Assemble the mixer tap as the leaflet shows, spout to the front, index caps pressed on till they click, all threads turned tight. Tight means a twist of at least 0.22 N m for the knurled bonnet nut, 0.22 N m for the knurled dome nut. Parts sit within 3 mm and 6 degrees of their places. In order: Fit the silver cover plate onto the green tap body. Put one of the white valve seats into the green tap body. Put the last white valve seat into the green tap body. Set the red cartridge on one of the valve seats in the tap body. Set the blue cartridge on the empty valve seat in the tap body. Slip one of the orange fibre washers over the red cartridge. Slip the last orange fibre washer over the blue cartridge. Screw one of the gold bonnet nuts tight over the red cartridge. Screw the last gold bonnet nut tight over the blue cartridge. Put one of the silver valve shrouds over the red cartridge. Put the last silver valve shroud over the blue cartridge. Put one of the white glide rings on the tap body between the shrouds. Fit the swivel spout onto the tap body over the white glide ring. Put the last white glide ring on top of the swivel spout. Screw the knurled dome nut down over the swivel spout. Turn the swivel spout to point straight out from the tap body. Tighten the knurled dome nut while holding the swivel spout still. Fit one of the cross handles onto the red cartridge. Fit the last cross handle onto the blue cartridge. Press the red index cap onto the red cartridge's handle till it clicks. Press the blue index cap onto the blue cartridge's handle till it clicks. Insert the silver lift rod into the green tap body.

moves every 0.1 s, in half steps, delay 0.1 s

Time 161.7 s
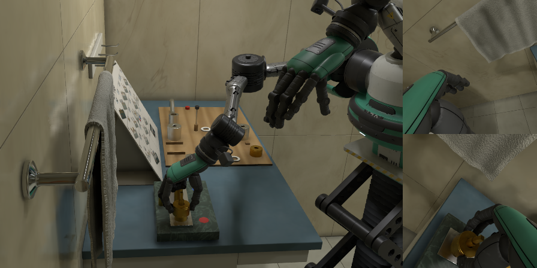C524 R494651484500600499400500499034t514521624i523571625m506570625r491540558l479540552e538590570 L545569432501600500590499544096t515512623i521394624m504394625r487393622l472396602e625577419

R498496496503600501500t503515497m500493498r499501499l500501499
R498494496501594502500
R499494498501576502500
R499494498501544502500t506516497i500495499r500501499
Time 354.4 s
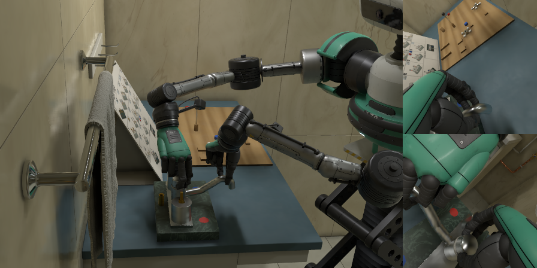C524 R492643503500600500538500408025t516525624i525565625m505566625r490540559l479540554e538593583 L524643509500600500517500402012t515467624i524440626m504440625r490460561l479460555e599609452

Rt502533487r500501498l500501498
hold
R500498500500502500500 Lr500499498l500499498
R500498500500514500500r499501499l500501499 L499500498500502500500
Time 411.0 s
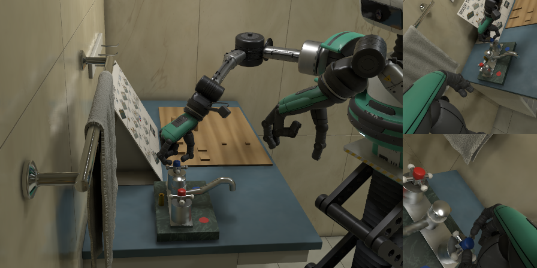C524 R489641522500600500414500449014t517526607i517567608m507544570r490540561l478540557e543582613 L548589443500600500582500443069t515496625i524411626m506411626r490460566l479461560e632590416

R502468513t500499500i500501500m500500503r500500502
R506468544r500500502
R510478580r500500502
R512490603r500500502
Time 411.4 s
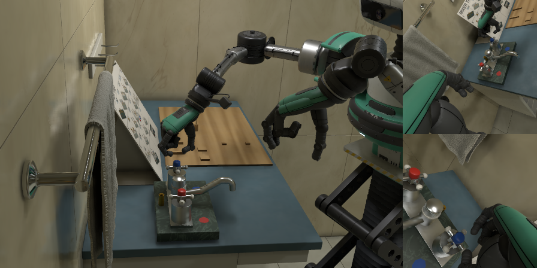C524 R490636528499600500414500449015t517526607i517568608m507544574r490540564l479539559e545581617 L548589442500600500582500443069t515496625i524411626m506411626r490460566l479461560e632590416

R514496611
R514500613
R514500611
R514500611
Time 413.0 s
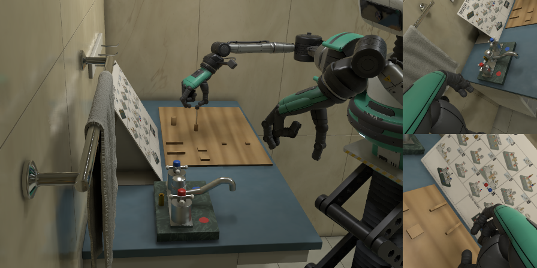C524 R501635622500600499414499449016t517525607i517568608m507544574r490540566l479539560e601587656 L548589443500600500582500443069t515496625i524411626m506411626r490460566l479461560e632591416

R512502599
R508506572
R506510544
R501506520
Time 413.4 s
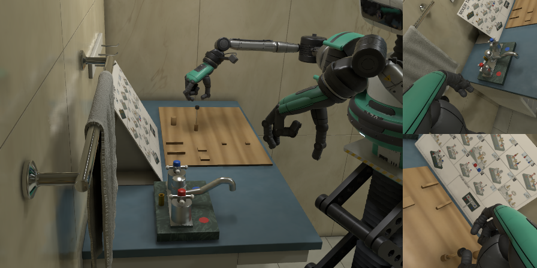C524 R503636640500600499414499449016t517525607i517568608m507544574r490540566l479539560e606588656 L548589443500600500582500443069t515496625i524411626m506411626r490460566l479461560e632591416

R501502506
hold
hold
R500510500
R500520500
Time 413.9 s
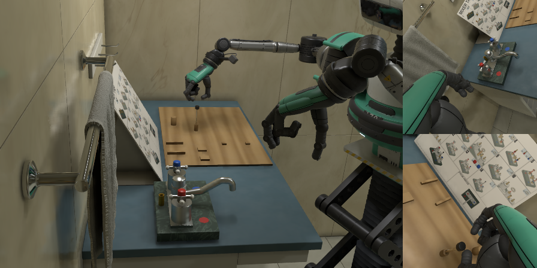C524 R503637641500600500414500449016t517525607i517568608m507544574r490540566l479539560e606588656 L548589443500600500582500443069t515496625i524411626m506411626r490460566l479461560e632591416

R500528500
R502528499
R502526499e500506500
R502522499e502510499
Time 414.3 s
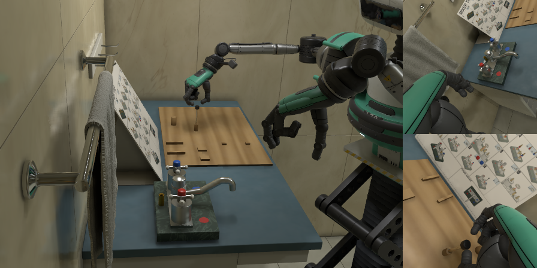C524 R503642641500600500414500449016t517525607i517568608m507544574r490540566l479539560e606588656 L548589443500600500582500443069t515496625i524411626m506411626r490460566l479461560e632591416

hold
R501506502
hold
Rt500503500i500497500
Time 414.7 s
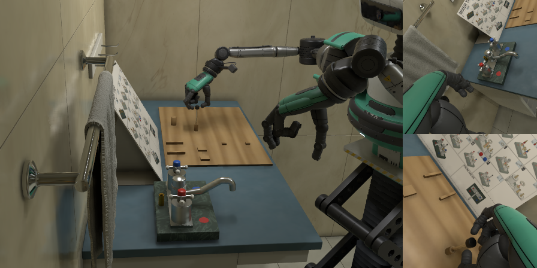C524 R503645641500600500414500449016t517525607i517568608m507544574r490540566l479539560e606590656 L548589443500600500582500443069t515496625i524411626m506411626r490460566l479461560e632590416

Rt500505500i501495500
Ri501495500
Ri501495500
Rt500502500i500495500
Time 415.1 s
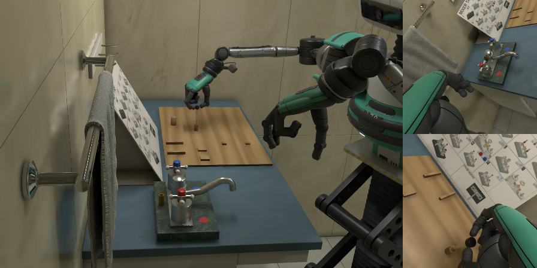C524 R503645642500600500414500449009t517529607i518564608m507544574r490540566l479539560e606590656 L548589443500600500582500443069t515496625i524411626m506411626r490460566l479461560e632590416

Ri500495500
Rt500502500i500495500
Rt500500499i500499499
Rt500502498i500497498l500500499
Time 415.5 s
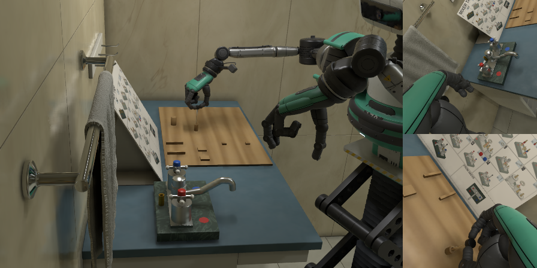C524 R503645641500600500414500449005t517531607i518559609m507544574r490540566l479539560e606590656 L548589443500600500582500443069t515496625i524411626m506411626r490460566l479461560e632590416

Rt501506497i501495497m500500497r500500497l500500497
Rt501507497i501493496l501500497
Rm500500497r500500497
Rt500507497i502491496m500500497r500500497l501501497
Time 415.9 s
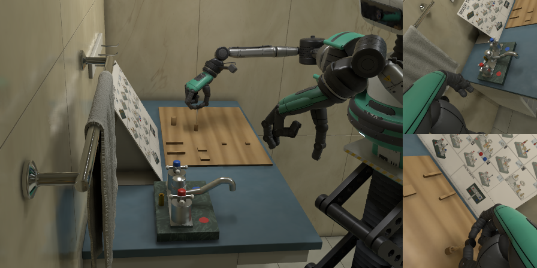C524 R503645641500600500414500449004t518532606i518559608m507544571r490540563l479539557e606590656 L548589443500600500582500443069t515496625i524411626m506411626r490460566l479461560e632590416

Rm500500497
Rm500500497r500500497l500500498
R500496500m500500497r500500497l500500498
R500488500
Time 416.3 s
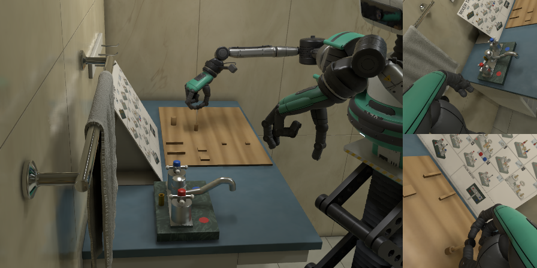C524 R503645641500600500414500449004t518533606i519559608m507544568r491540560l479540554e606590656 L548589443500600500582500443069t515496625i524411626m506411626r490460566l479461560e632590416

R500476500i501491495m500500497r499501498l500501498
R502470499
R502466499
R500464500m500501498r500501499l500501499
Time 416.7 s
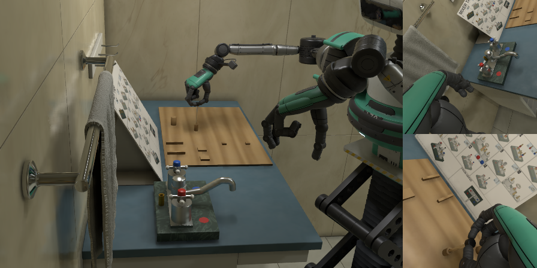C524 R503641641500600500414500449004t518533606i518559609m507544564r490541557l479540552e606589656 L548589443500600500582500443069t515496625i524411626m506411626r490460566l479461560e632590416

R498460501
R498446501
R500428500r500502499
R498416492
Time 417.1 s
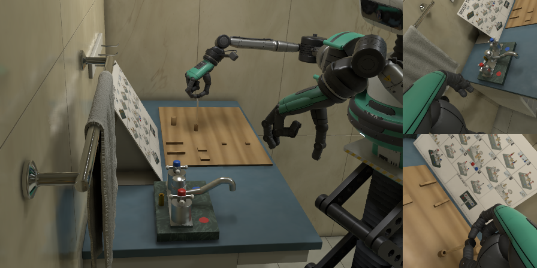C524 R503632641500600500414500449004t518533606i518559609m507545563r490541557l478541551e606588656 L548589443500600500582500443069t515496625i524411626m506411626r490460566l479461560e632590416

R497416479502500499500e479496499
R493430452
R489450426
R485474405
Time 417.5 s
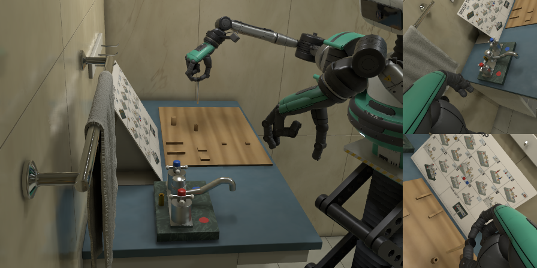C524 R502616637500600500414500449004t518533606i518559609m507545562r490543556l478541551e603587656 L548589443500600500582500443069t515496625i524411626m506411626r490460566l479461560e632591416

R483490395
R483496391
R483498391
R483500391
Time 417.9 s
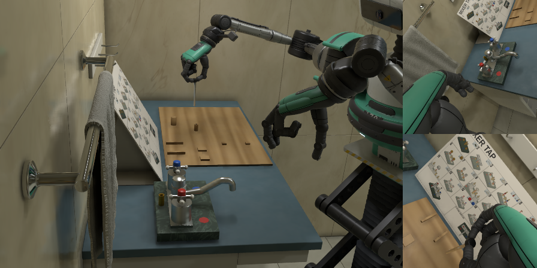C524 R499612616500600501414500449004t518533606i518559609m507545562r490543556l478541551e596584655 L548589443500600500582500443069t515496625i524411626m506411626r490460566l479461560e632591416

R484500392
R484498392
R484500392
R485500390
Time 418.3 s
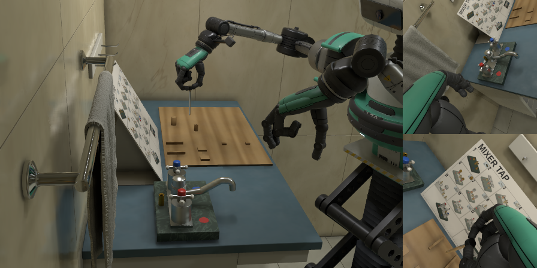C524 R495612593500600501414501449004t518533606i518559609m507545562r490543556l478541551e584582652 L548589443500600500582500443069t515496625i524411626m506411626r490460566l479461560e632590416

R485500390
R484498392
R482498393e427492451
R484500392e431488444
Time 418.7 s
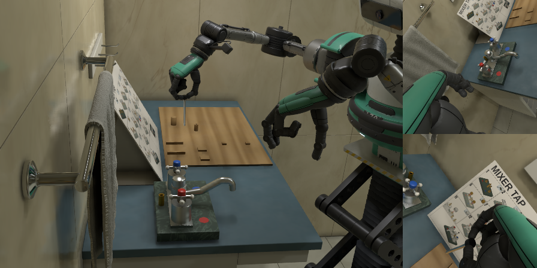C524 R492612570501600500414501449004t518533606i518559609m507545562r490543556l478541551e569581644 L548589443500600500582500443069t515496625i524411626m506411626r490460566l479461560e632590416

R484498392e431486435
R484500392e436488431
R483500391501500502500
R483500391
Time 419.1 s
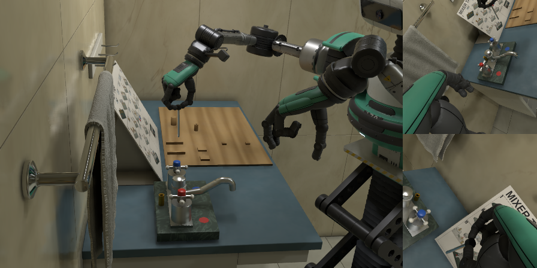C524 R488612547501600500414501449004t518533606i518559609m507545562r490543556l478541551e554578631 L548589443500600500582500443069t515496625i524411626m506411626r490460566l479461560e632591416

R484500392
R484498392
R484500392
R483510395e469496408
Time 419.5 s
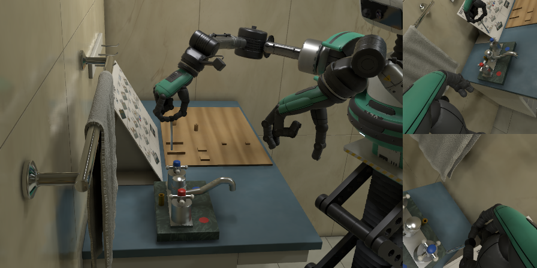C524 R484612524501600501414501449004t518533606i518559609m507545562r490543556l478541551e543577612 L548589443500600500582500443069t515496625i524411626m506411626r490460566l479461560e632590416

R484524403e477496411
R488548428
R492562455
R496564482
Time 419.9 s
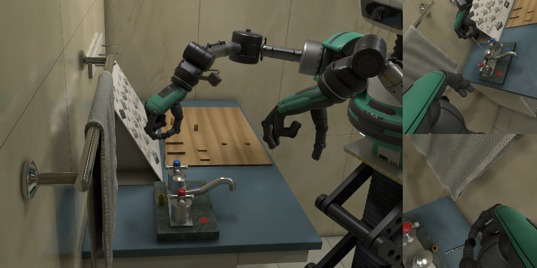C524 R481617504501600501414501449004t518533606i518559609m507545562r490543556l478541551e538577594 L548589442500600500582500443069t515496625i524411626m506411626r490460566l479461560e632590416

R497544495
R500522500
hold
R501500502
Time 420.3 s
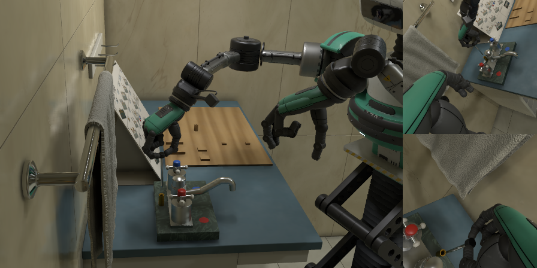C524 R481627502501600501414501449004t518533606i518559609m507545562r490543556l478541551e537581592 L548589443500600500582500443069t515496625i524411626m506411626r490460566l479461560e632590416

hold
hold
R502508499499500503500
R504518498497500504500
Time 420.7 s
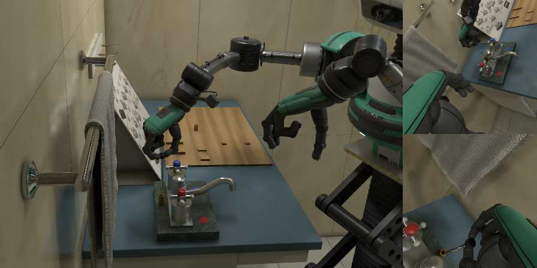C524 R481628502500600500414500449004t518533606i518559609m507545562r490543556l478541551e537581592 L548589443500600500582500443069t515496625i524411626m506411626r490460566l479461560e632590416

R504522498497500504500
R502520499t501506498i502490494
R502518499
R500520500
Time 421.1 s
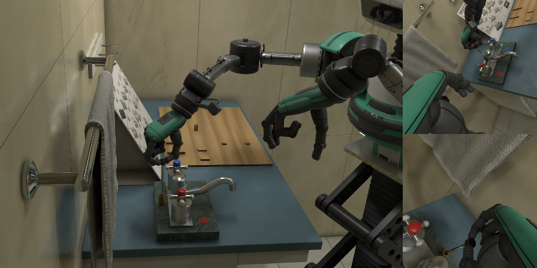C524 R481632501498600499414498449004t518533607i518559609m507545562r490543556l478541551e538583593 L548589443500600500582500443069t515496625i524411626m506411626r490460566l479461560e632590416

R501524502
R501526502
R503524501
R500520500
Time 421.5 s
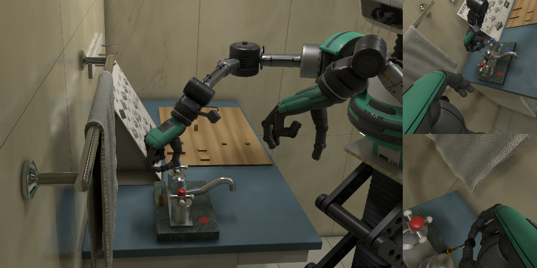C524 R481637502498600499414498449004t518532607i519558609m507545562r490543556l478541551e538585593 L548589443500600500582500443069t515496625i524411626m506411626r490460566l479461560e632590416

R500512500
hold
R502500499
hold
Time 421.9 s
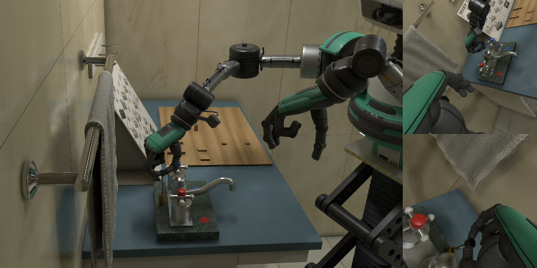C524 R481639502498600499414498449004t518532607i519558609m507545562r490543556l478541551e538586593 L548589443500600500582500443069t515496625i524411626m506411626r490460566l479461560e632590416

Rt500505498i501493496
Rt500502499i500497498
Rt500499500i500501500
Rt500498500i500501500
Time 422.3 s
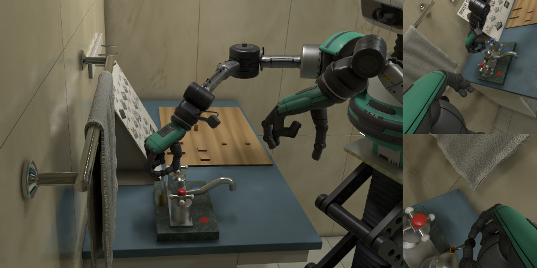C524 R481640501498600499414498449004t518532607i518559609m507545562r490543556l478541551e538586593 L548589443500600500582500443069t515496625i524411626m506411626r490460566l479461560e632590416

Rt500497501i500502500
Rt500497500i500502500
Rt500495501i500507500m500499502r500499501l500499501
Rt499498499i499506499m500499506r500499502l501498503
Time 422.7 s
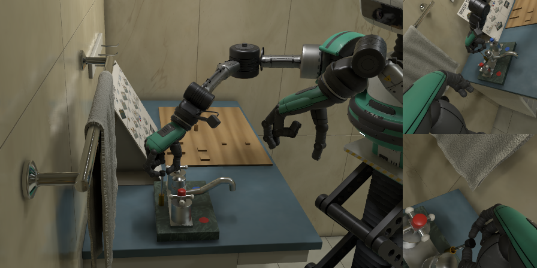C524 R481640501498600499414498449009t518529607i518562609m507545563r490543556l478541551e538586593 L548589443500600500582500443069t515496625i524411626m506411626r490460566l479461560e632590416

Rr500498506l500498505
Rt500501499i500501499m499500506r500499504
R500496500t500498500i500502500m499500506r500497504
R500484500t499492501i499508500r500498503l501500502e499486503
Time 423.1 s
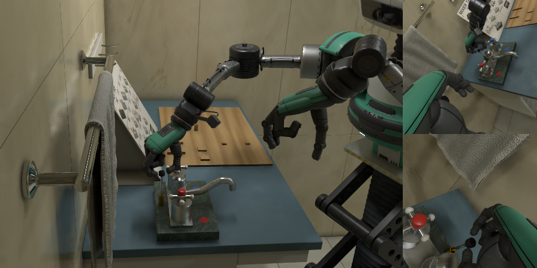C524 R481640501498600499414498449013t517527607i518567608m506544570r490541561l478539556e538586593 L548589443500600500582500443069t515496625i524411626m506411626r490460566l479461560e632590416

R500466500t498487503i498513502m500500503r500499503
R500444500t497485509i498516510l501500502
R501426502t499486514i499513517l500500502
R507418505t501484513i499515513r500501501
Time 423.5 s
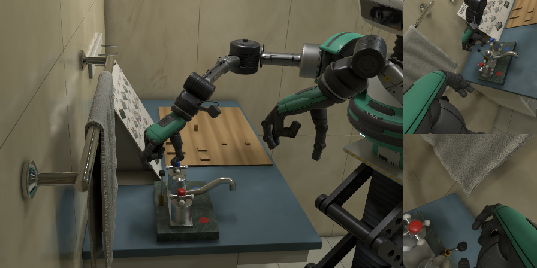C524 R481631501498600499414498449036t515512614i515583616m506544574r490539564l479539558e537583593 L548589442500600500582500443069t515496625i524411626m506411626r490460566l479461560e632591416

R516418510t503482508i500516506r500501501
R534428519t502484502i500514500l500500501e507470528
R547440528t499490499i500509499r500500501e510470540
R559454536
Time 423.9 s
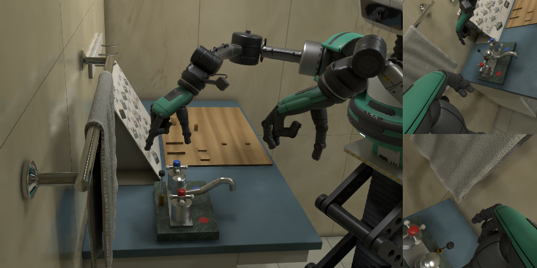C524 R486615504498600499414497449068t517491624i515604624m506544574r490540565l479539559e538577596 L548589442500600500582500443069t515496625i524411626m506411626r490460566l479461560e632591416

R560466538
R550478529
R534484519
R518492509
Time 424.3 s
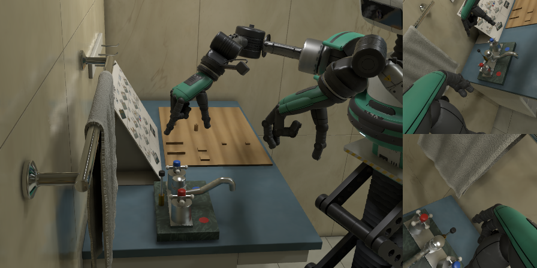C524 R497609511497600499414497449070t516488623i515603624m506544574r490540566l478539560e541574606 L548589443500600500582500443069t515496625i524411626m506411626r490460566l479461560e632590416

hold
hold
hold
hold
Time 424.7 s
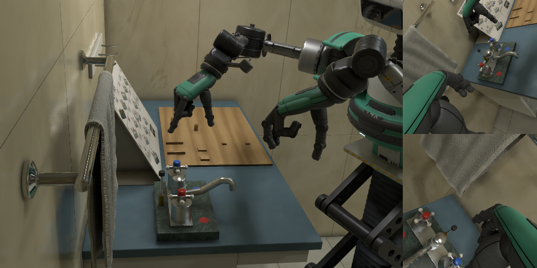C524 R498608512498600499414498449070t516488623i515603624m506544574r490540566l478539560e541574607 L548589443500600500582500443069t515496625i524411626m506411626r490460566l479461560e632590416

hold
hold
hold
hold
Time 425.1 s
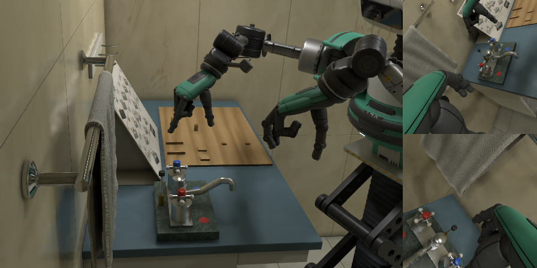C524 R498608512498600499414498449070t516488623i515603624m506544574r490540566l478539560e541574607 L548589443500600500582500443069t515496625i524411626m506411626r490460566l479461560e632590416

hold
hold
hold
hold
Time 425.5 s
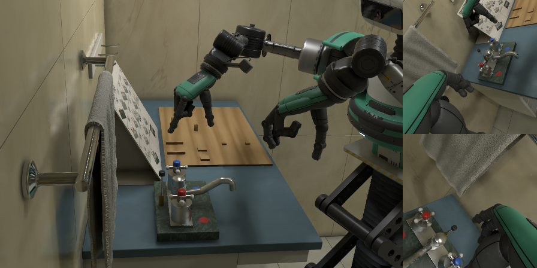C524 R498608512498600499414498449070t516488623i515603624m506544574r490540566l478539560e541574607 L548589443500600500582500443069t515496625i524411626m506411626r490460566l479461560e632590416

done
